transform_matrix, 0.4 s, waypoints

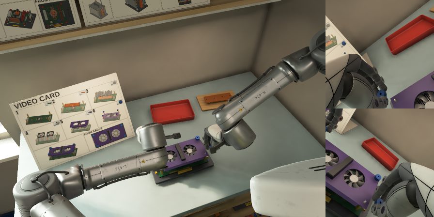R 530 -109 913, 0 1 -100, 100 4 0, 6, tips 17 42 133, 25 62 134, 7 66 135, -11 46 60. L 614 114 914, 0 1 -100, -100 -4 0, 7, tips 17 -40 133, 26 -64 134, 7 -63 134, -11 -46 60. Base. Camera 33 223 1734, 67 -19 -72, -31 -95 -3
right matrix: -0.038 0.999 -0.001 0.530 0.999 0.038 0.007 -0.109 0.007 -0.001 -1.000 0.913; gripper: 0.006; thumb: 0.017 0.042 0.133; index: 0.025 0.062 0.134; middle: 0.007 0.066 0.135; ring: -0.011 0.046 0.060
left matrix: 0.044 -0.999 -0.002 0.614 -0.999 -0.044 0.012 0.114 -0.012 0.002 -1.000 0.914; gripper: 0.007; thumb: 0.017 -0.040 0.133; index: 0.026 -0.064 0.134; middle: 0.007 -0.063 0.134; ring: -0.011 -0.046 0.060
base: 0.000 0.000 0.000

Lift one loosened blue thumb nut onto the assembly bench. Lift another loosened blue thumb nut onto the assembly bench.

right matrix: 0.604 0.797 -0.001 0.532 0.797 -0.605 -0.003 -0.134 -0.003 0.001 -1.000 0.901; gripper: 0.000; thumb: 0.014 0.065 0.123; index: 0.023 0.054 0.131; middle: 0.006 0.050 0.127
left matrix: -0.611 -0.791 -0.007 0.629 -0.791 0.611 0.004 0.141 0.001 0.008 -1.000 0.902; gripper: 0.000; thumb: 0.015 -0.061 0.124; index: 0.023 -0.053 0.130; middle: 0.006 -0.052 0.130
